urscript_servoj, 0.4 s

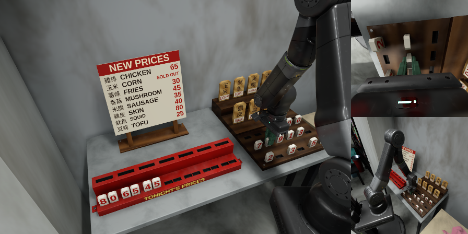R joints -22 39 115 0 25 -89, 402 68 14, 0 0 -100, 93 36 0, 11. Torso joints 490. Base. Camera -294 399 685, 79 5 -61, 3 -100 -5
servoj([-0.3822, 0.6863, 2.0138, 0.0018, 0.4433, -1.5569])
rq_move(229)
set_torso([0.490])
set_base([0.000, 0.000, 0.0000])

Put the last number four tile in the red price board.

servoj([-0.3822, 0.6642, 2.0111, 0.0017, 0.4679, -1.5568])
rq_move(255)
set_base([0.000, 0.000, -0.0001])
